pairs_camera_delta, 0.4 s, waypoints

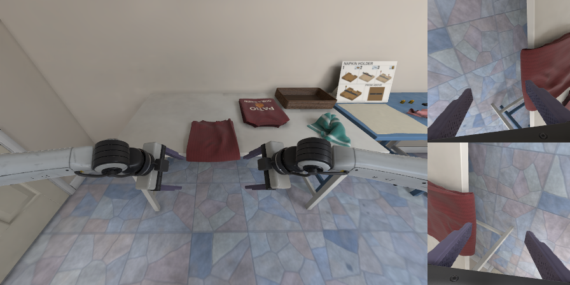R 130 110 536, -32 32 89, 0 94 -34, 100. L -131 111 534, 33 32 89, 2 -94 33, 100. Base. Head 0 42. Camera 1332, 0 -74 -67

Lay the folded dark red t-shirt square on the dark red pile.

R: position x=-23 y=-50 z=+106 rotation rx=+25.1 ry=-1.5 rz=-0.3 | L: position x=+19 y=-50 z=+107 rotation rx=+24.1 ry=+0.0 rz=-1.3 | base forward=+0 left=+0 turn_left=+0.0
